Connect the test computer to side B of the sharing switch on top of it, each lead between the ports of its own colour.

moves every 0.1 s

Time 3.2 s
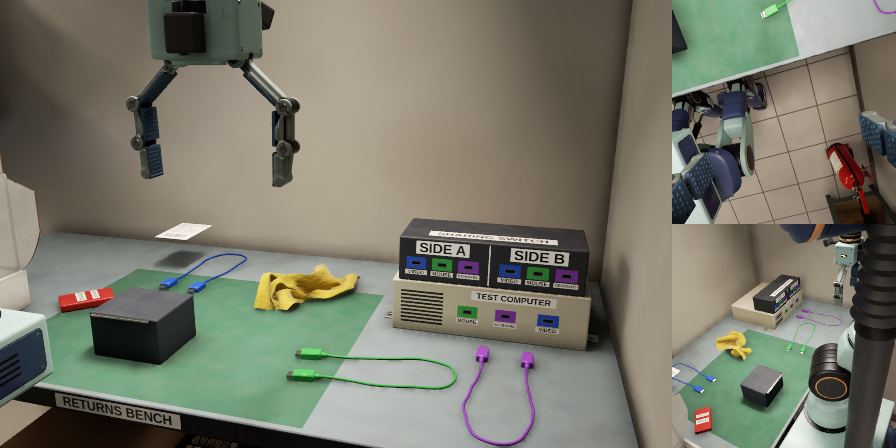C516 R470531412500600500595500469138e392462369

hold
B500499500
B500495500
B500489500
B500484500
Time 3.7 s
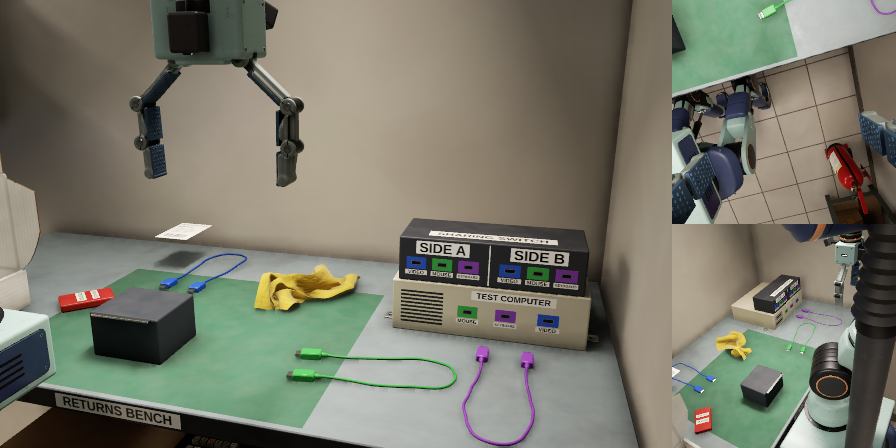C516 R471530412501600500595500469138e394462368

B501479500
B501475500
B501471500
B500468500
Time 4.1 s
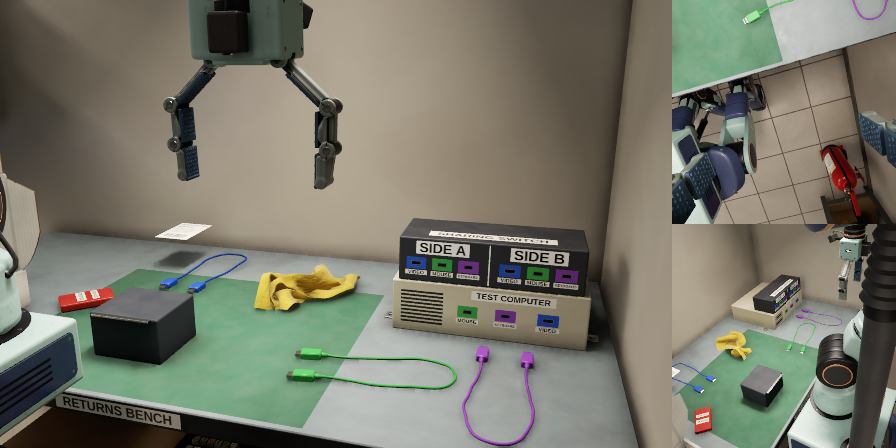C516 R482530408501600500595500469138e405462365

B500466500
B501465499
B501464499
B501464500
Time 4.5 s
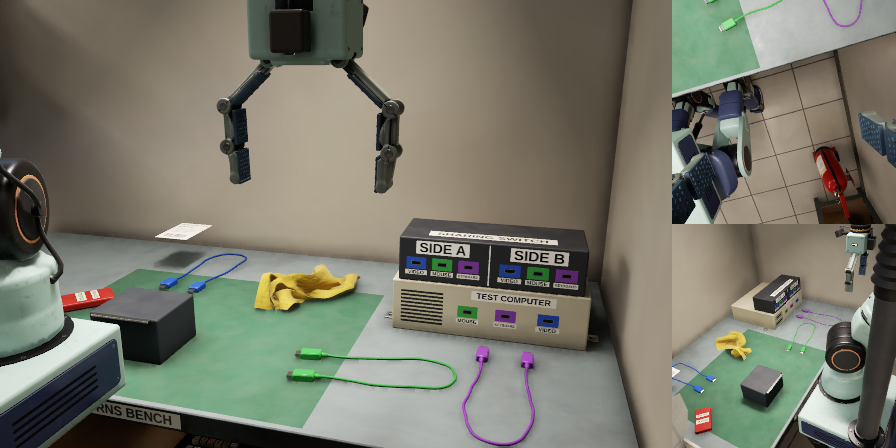C516 R496530404500600500595500469138e419462361

B500464500
B501466500
B501468500
B501471500
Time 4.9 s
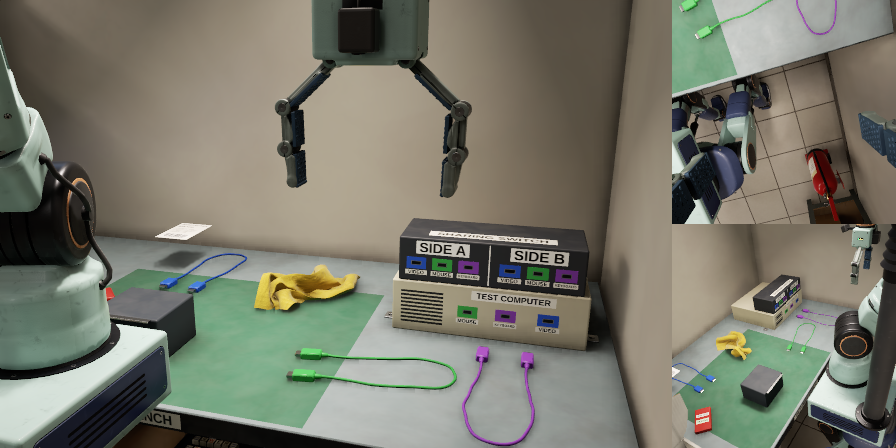C516 R511531399500600500595500469138e434462357

B500475500
B500479500
B500484500
B500489500
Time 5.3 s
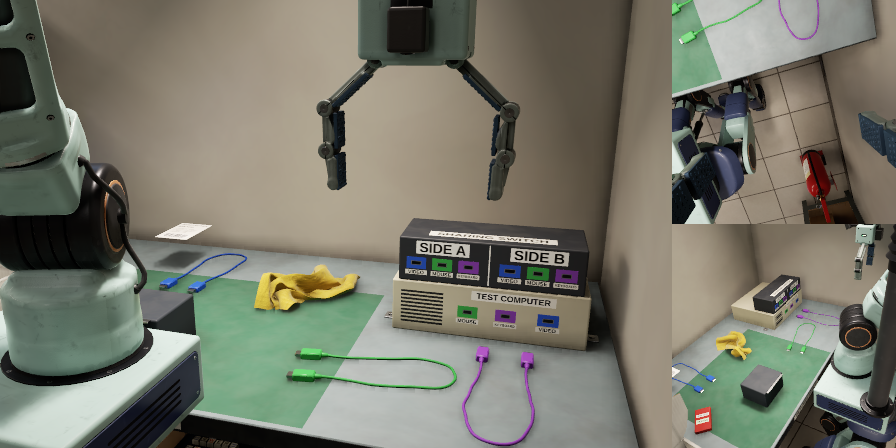C516 R519531397500600501595500469138e443462354

B500494500
hold
hold
R503504505500500500460
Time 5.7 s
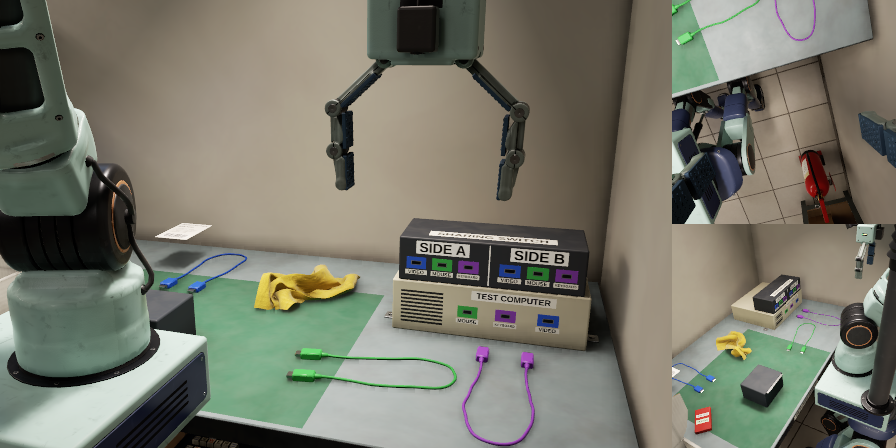C516 R521531396500600500595500469138e444462353

R509509511501500500460
R516516521502500499460
R522521529503500499460
R526526535504500498460e533501511
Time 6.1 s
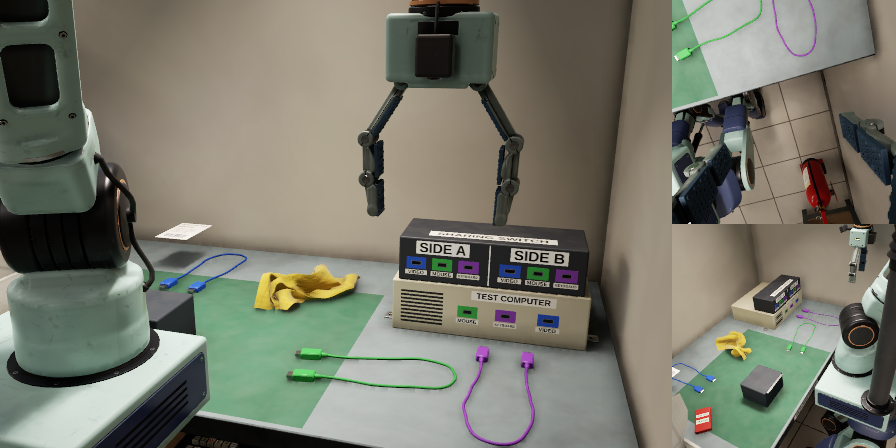C516 R527537404501600503595500469104e452461358

R530529540505500498460e538506509
R531530542507500497460
R532530542507500497460
R532531542507500496500
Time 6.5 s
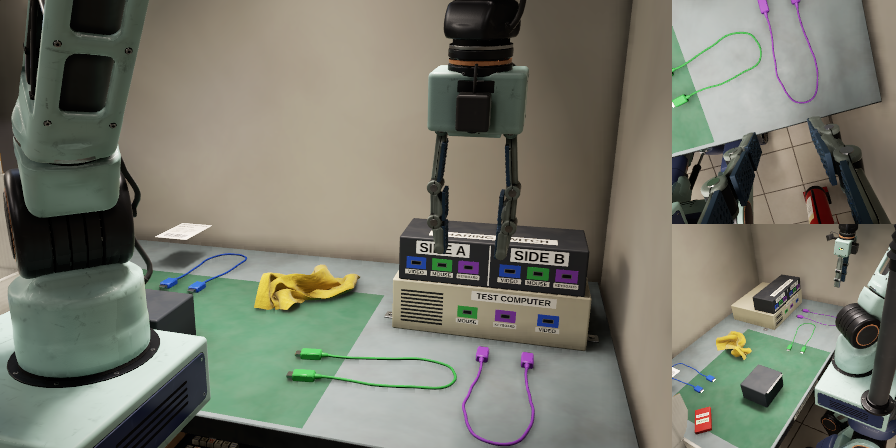C516 R540550422503599511595501469045e470465362

R532530541508500496500
R530530541508500497500
R531531541508500497500
R531533541507500496500
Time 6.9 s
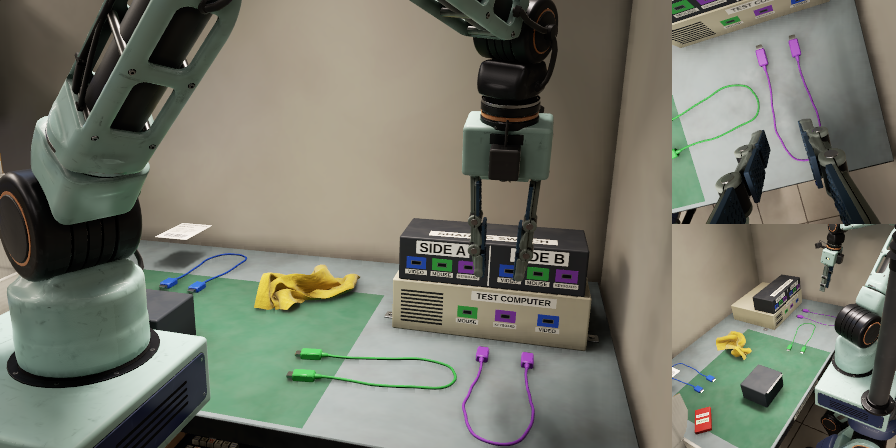C516 R554564440506598521595501469034e488474367

R529534539507500496500
R528538537506500497500
R526541534506500497500
R522541529505500498500
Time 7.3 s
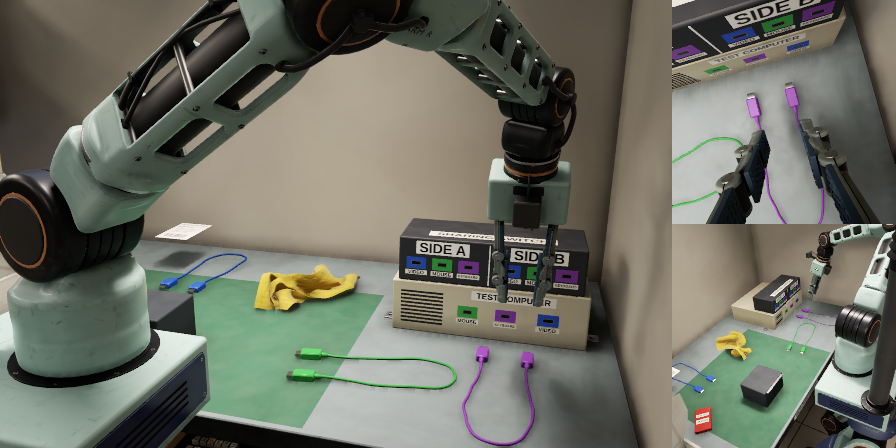C516 R566580456509595529595500470034e503486374

R517537522504501498500
R512530515
R507520509
R503509503501500499500
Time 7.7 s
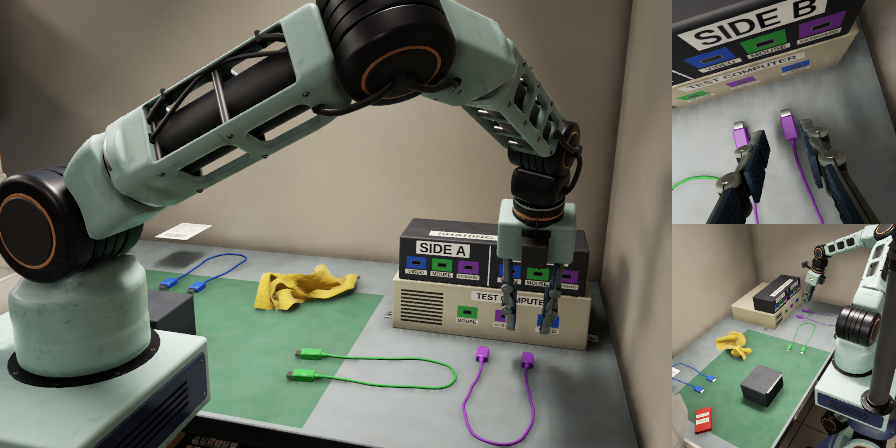C516 R571593463510594532595500469034e510495378

hold
R500500499
hold
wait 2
R501500500
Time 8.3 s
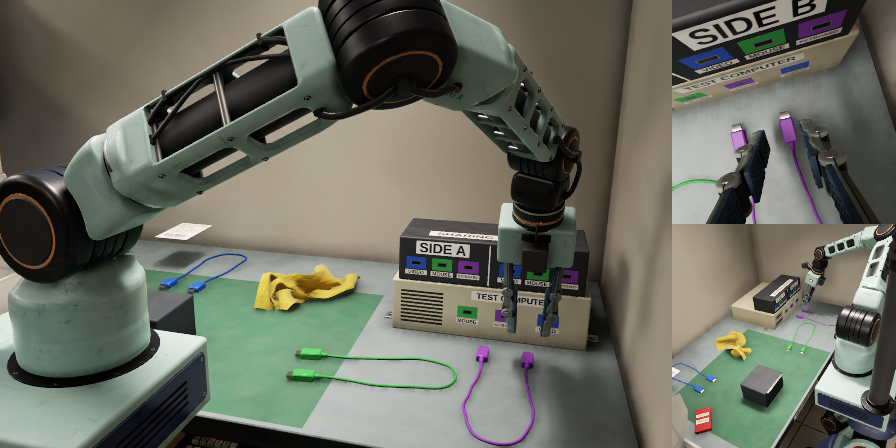C516 R571594463511594533595500469034e511495378

hold
hold
hold
R500503500500500500497
R500508500
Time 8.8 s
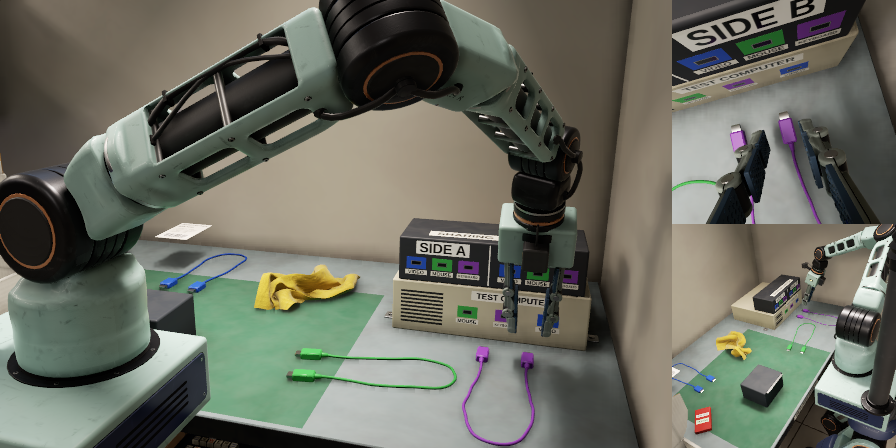C516 R571594463511594533595500469034e511496378

R500516500
R501522500
R501523501
R500522501
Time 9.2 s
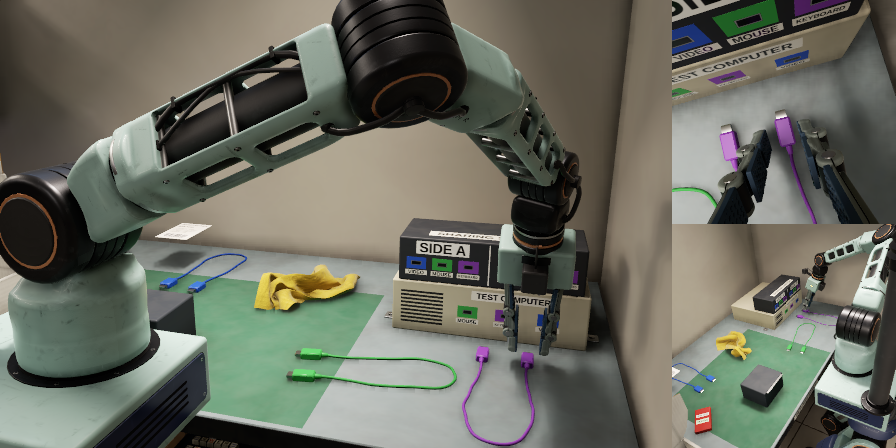C516 R572603463511594533595500469031e513500379

R500516501
R500510500
hold
hold
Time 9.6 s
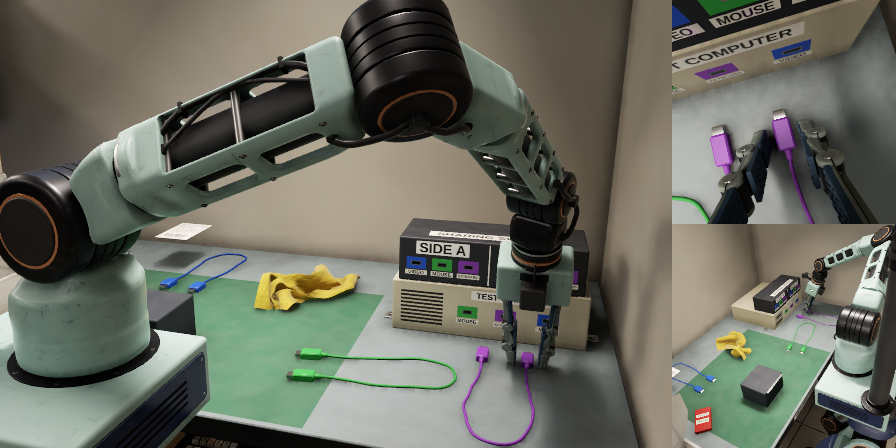C516 R571607463511594533595500469032e514502380

R500501500500500500469
hold
hold
hold
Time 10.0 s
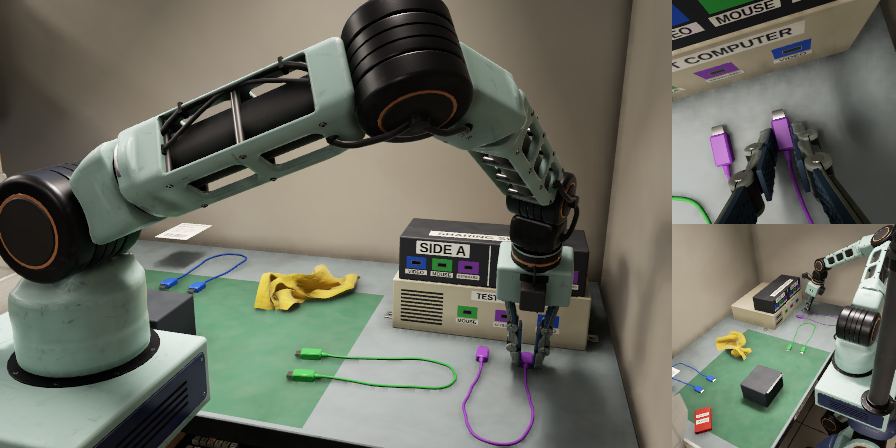C516 R571607463511594533595500469017e514502379

hold
hold
hold
hold
R500492500
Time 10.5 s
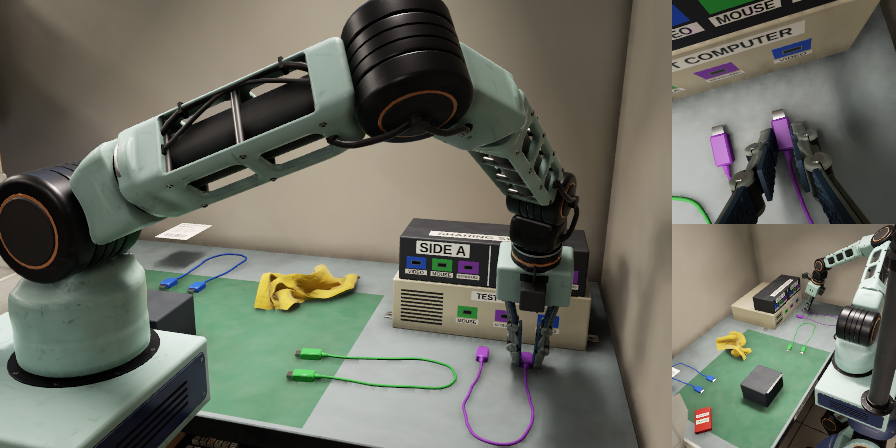C516 R571607463511594533595500469017e514502379

R497484502
R490476509
R484475516499499500500
R483484517
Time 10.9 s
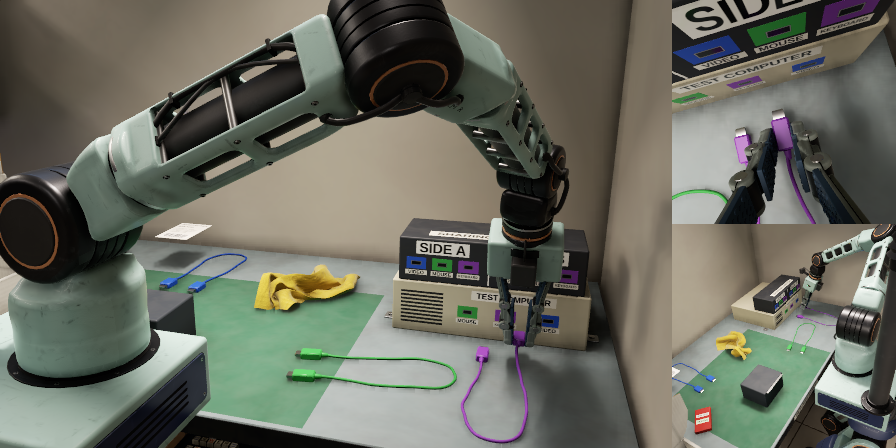C516 R568598467511594532595499470017e512496381

R487496514
R493502508
hold
hold
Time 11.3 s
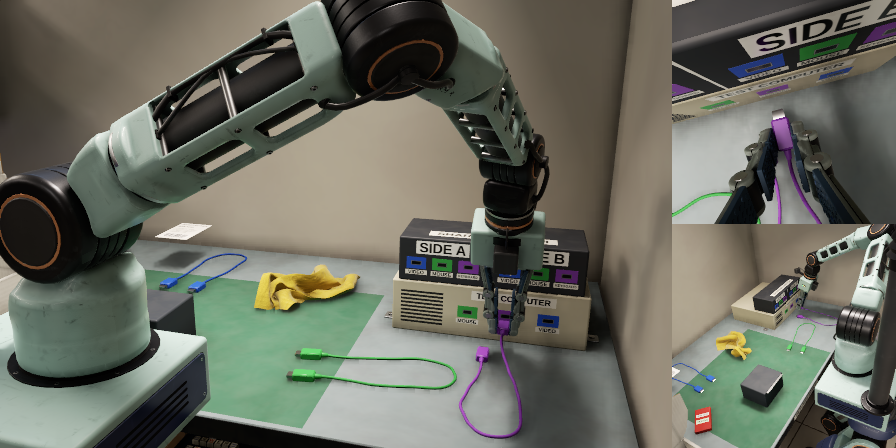C516 R564598471511594532595499470017e511494383

hold
R501500502501500500500
R502500505
R503500506501500500500
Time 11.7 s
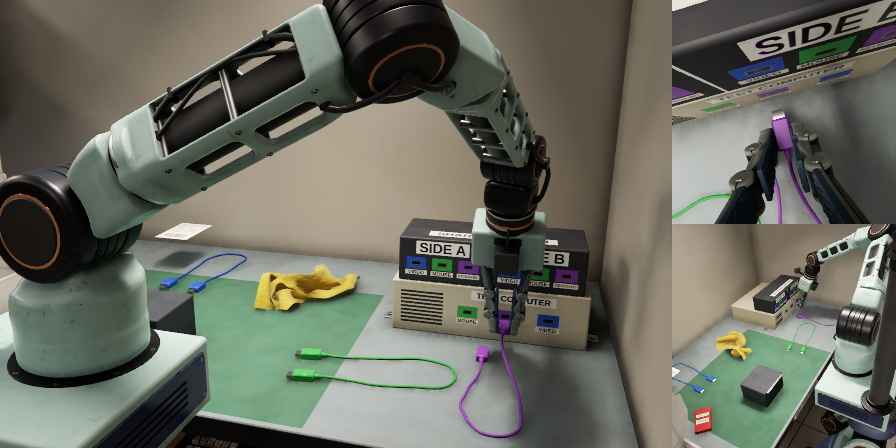C516 R564598471510594533595500470017e512495383

R503500507
R502500507
R502500507
R502500506
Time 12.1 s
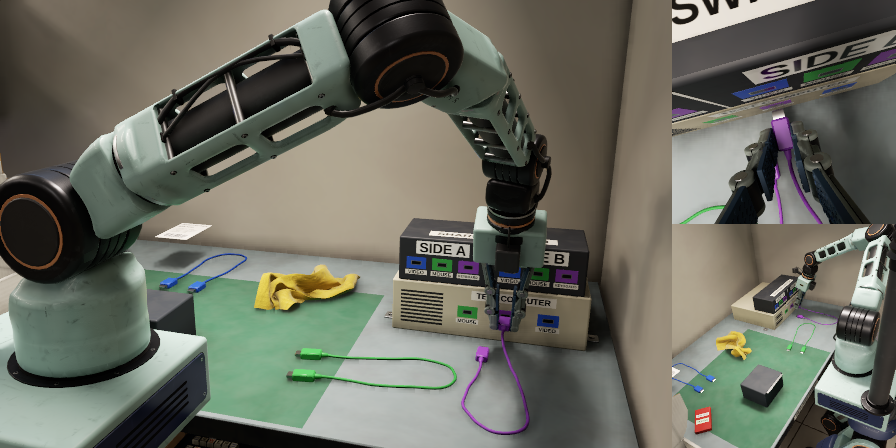C516 R565598475510594533595500470017e513496385

R502500505
R502500506
R502499508
R504500512
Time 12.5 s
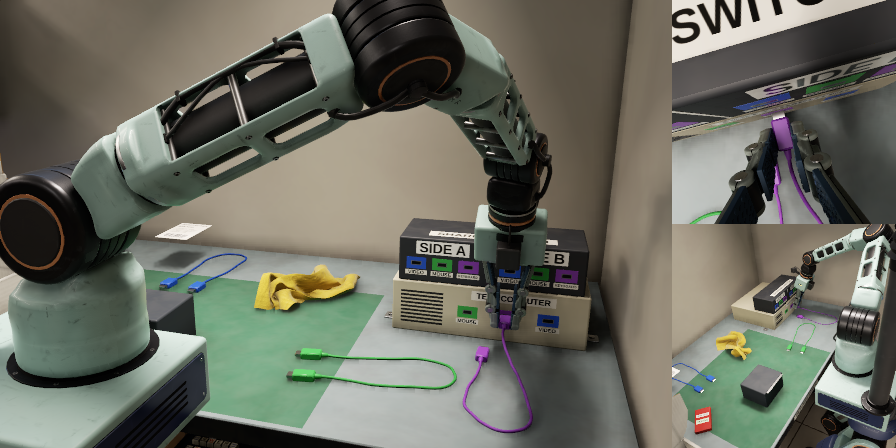C516 R566598476510594532595500470017e514497387

R505500514502501499500
R506500516
R506500515
R505499515502500499500
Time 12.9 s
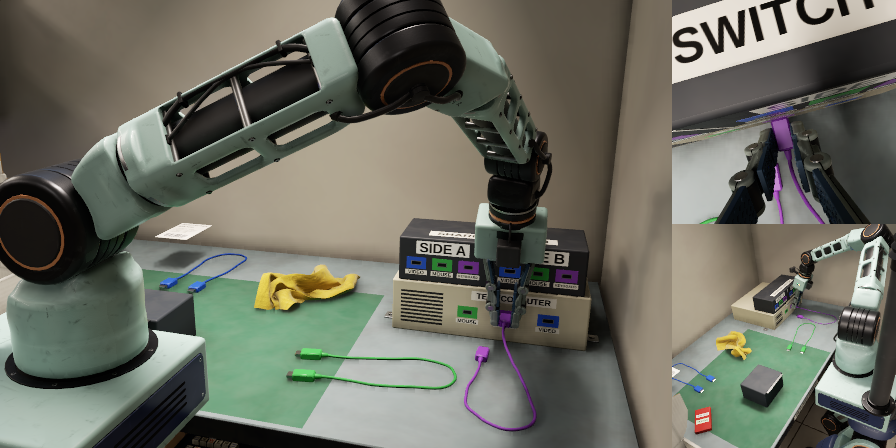C516 R566598478509594532595501470017e514498390

R505500514
R503500509
R502500504
R501499501
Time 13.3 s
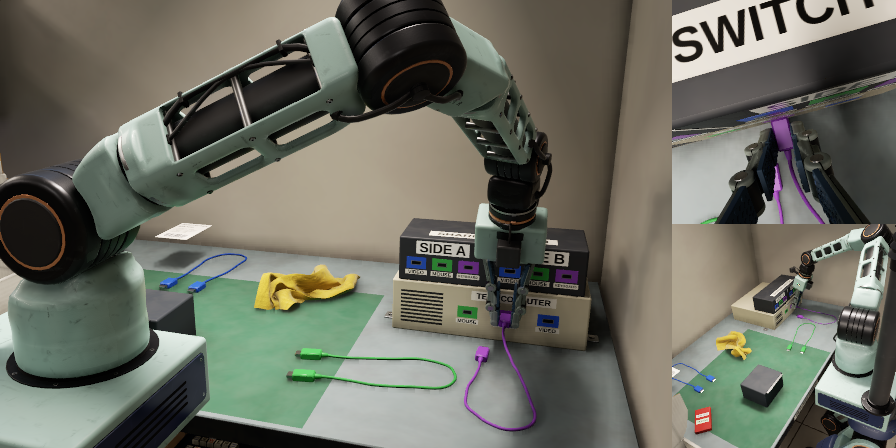C516 R566598478510594532595500470017e514497389

R500499499
R500499498
hold
hold
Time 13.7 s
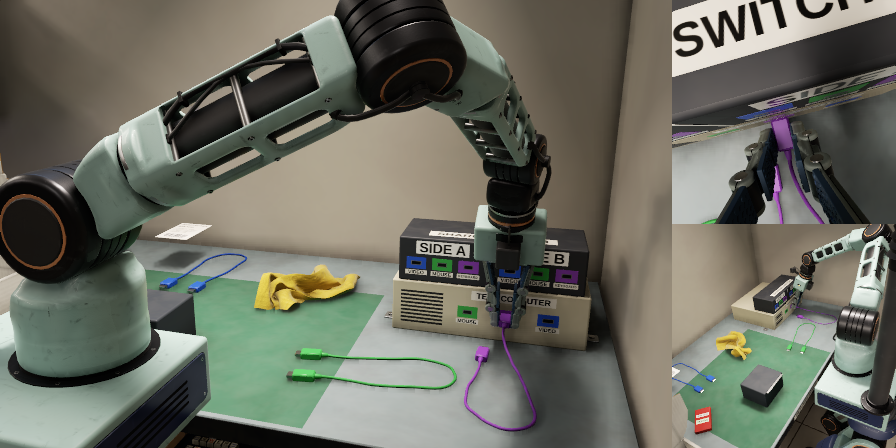C516 R566598478511594534595500470017e514497388

R500499499500500500511
R500499500
hold
hold
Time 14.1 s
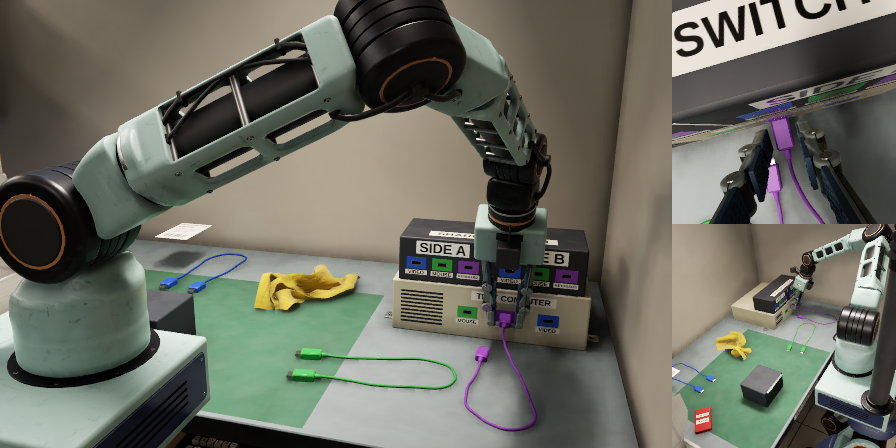C516 R566598478511594534595500470028e514497388

hold
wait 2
R499493497
R496485495500499500500
R485476493500495500500
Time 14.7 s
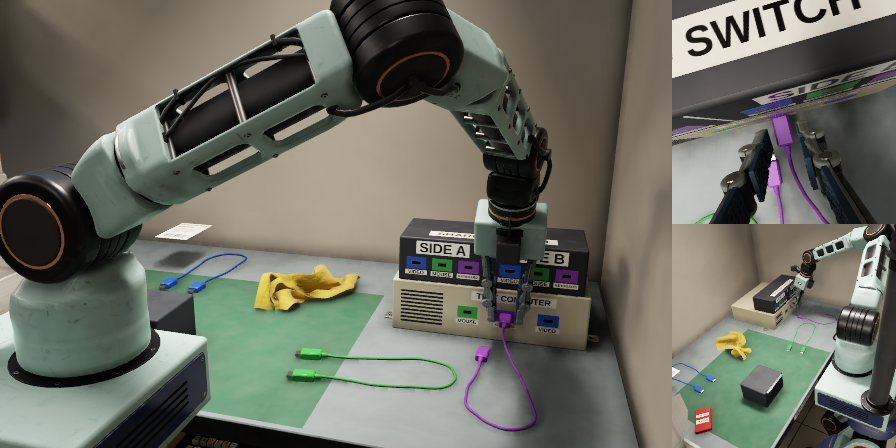C516 R566594477511594534595500470028e512495386

R471474495499490500500
R456480499499483500500
R445489505498477500500
R443494506498473501500
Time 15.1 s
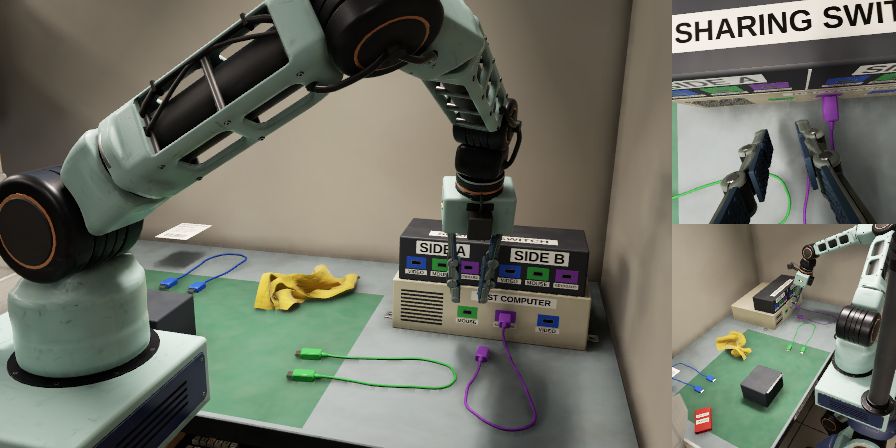C516 R548586476503594534600499493028e507489380

R446494507498472501500
R451495506498472501500
R454496507498472500500
R455497508498472500500
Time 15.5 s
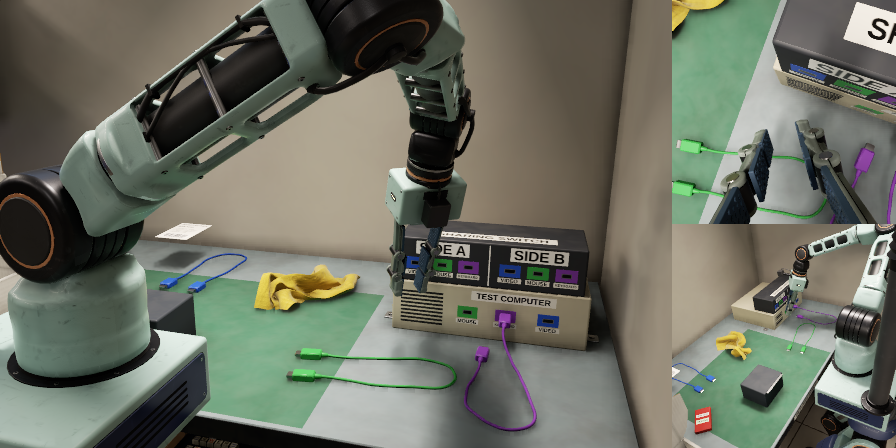C516 R529584479492595530596499529028e507489379

R458497510498473500500
R460497513498473500500
R462497515499473500500
R464498516499472500500
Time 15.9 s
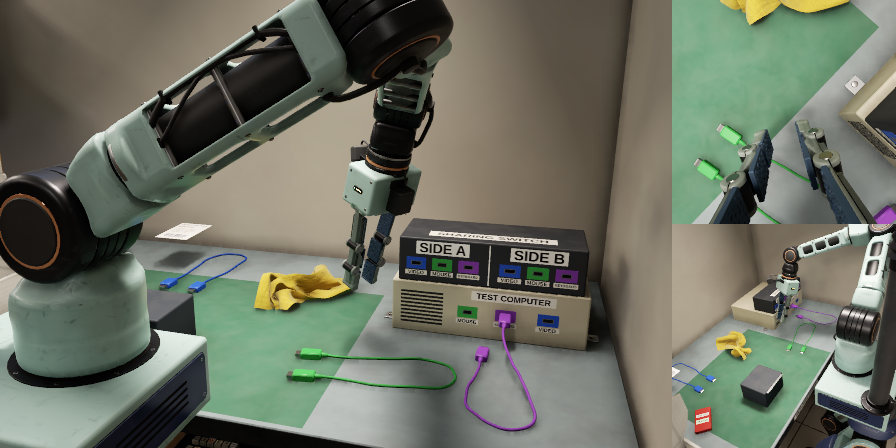C516 R509582484481596521572499569028e510491386

R467498517499473499500
R468499520499473499500
R468499522499473499500
R469499523499473499500
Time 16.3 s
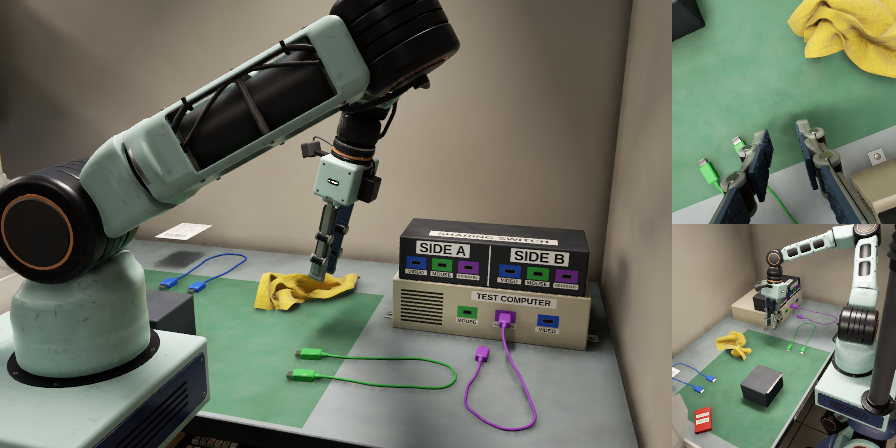C516 R494582493476597510538500592028e514495400

R470499523500473498500
R470499524500473498500
R471500524500473498500
R470500525500473499500
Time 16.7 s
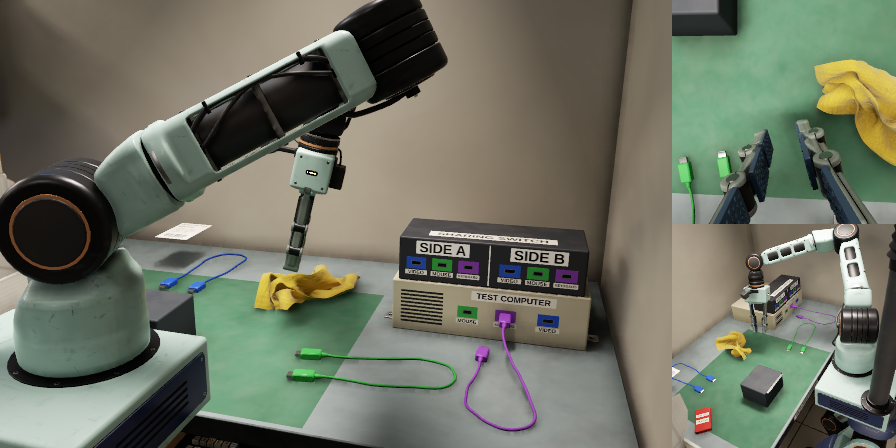C516 R481581503477597499498500600028e514498418

R469500525500473499500
R470499525501474498500
R468499526502473498500
R468499527501473499500
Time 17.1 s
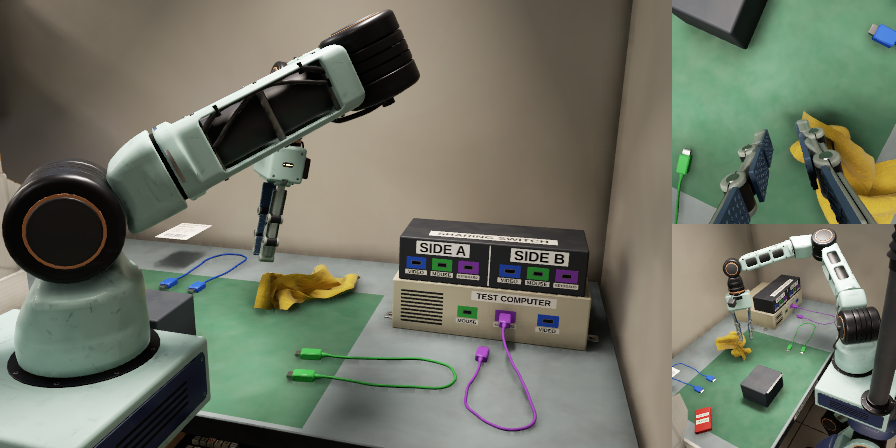C516 R467581514481598491458500591028e509502438

R467500528501474499500
R465501529502474499500
R462502531502473499500
R460508534502473498500
